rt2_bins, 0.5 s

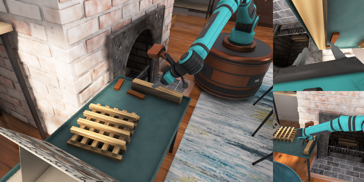R 999 -438 538, -18 -66 -73, 98 -9 -15, 74. Base. Camera 1821 -244 1100, -75 -28 -60, -38 93 3

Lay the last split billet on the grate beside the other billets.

0 128 129 84 128 128 128 83 128 128 128
